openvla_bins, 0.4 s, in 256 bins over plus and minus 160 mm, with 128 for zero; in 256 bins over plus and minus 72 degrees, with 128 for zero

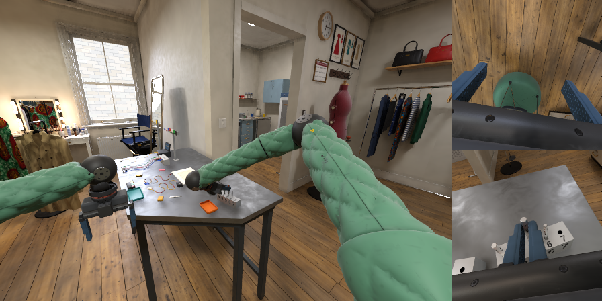R 9 199 882, 70 30 64, 60 23 -77, 8. L -368 255 542, -1 96 29, 87 -14 47, 110. Camera 534, 0 -96 -29

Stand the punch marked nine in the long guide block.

126 129 127 132 129 124 0 128 128 128 128 128 128 255
